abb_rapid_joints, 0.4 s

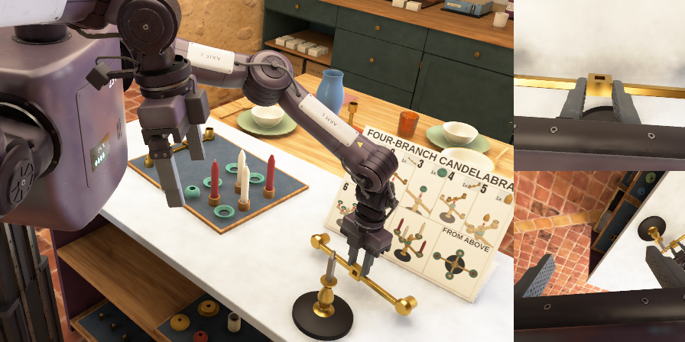R joints 169 40 -110 138 -67 53 -170, 298 -115 495, 20 0 -98, 0 100 0, 110. L joints 82 17 -125 43 -57 20 -10, 614 246 63, 0 0 -100, 72 -70 0, 30. Torso joints 835. Base. Camera 446 -691 866, -8 85 -52, 99 13 6
T_ROB_R: MoveAbsJ [169.4,39.7,-109.6,137.8,-66.8,53.0,-169.8], vmax, fine, tool0;
T_ROB_R: g_MoveTo 110.0;
T_ROB_L: MoveAbsJ [81.7,17.3,-124.6,42.5,-57.3,20.4,-10.3], vmax, fine, tool0;
T_ROB_L: g_MoveTo 29.9;
Set_torso [835.0];
Set_base [0.0,0.0,0.0];

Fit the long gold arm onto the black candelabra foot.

T_ROB_R: MoveAbsJ [169.4,39.8,-109.5,138.0,-66.8,53.0,-169.6], vmax, fine, tool0;
T_ROB_L: MoveAbsJ [82.4,18.2,-124.1,44.3,-57.5,19.4,-9.9], vmax, fine, tool0;
T_ROB_L: g_MoveTo 0.0;
